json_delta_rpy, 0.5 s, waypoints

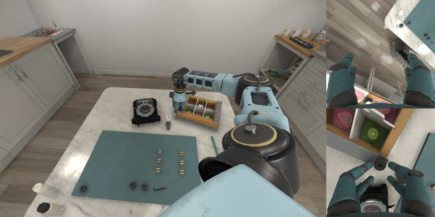R 453 -494 94, 0 0 -100, -79 62 0, 31, tips 19 -24 131, 19 24 131, -19 23 131, -19 -23 131. L 359 370 475, 0 0 -100, -19 -98 0, 112, tips 19 66 131, 19 -66 131, -19 -66 131, -19 66 131. Base. Head -43 46. Camera 112 -56 652, 51 -48 -71, -68 -73 0

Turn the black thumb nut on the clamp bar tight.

{"right": {"position": {"x": -21.3, "y": 1.1, "z": 0.6}, "rotation": {"roll": 0.1, "pitch": -0.2, "yaw": 71.8}, "thumb": {"thumb_x": -0.3, "thumb_y": -0.5, "thumb_z": 0.0}, "index": {"index_x": 0.0, "index_y": -0.1, "index_z": -0.1}, "middle": {"middle_x": 0.0, "middle_y": 0.3, "middle_z": 0.0}, "ring": {"ring_x": 0.0, "ring_y": 0.2, "ring_z": 0.1}}, "left": {"position": {"x": 0.1, "y": 0.0, "z": -0.1}}, "base": {"forward": -0.1, "left": 0.1, "turn_left": 0.0}}
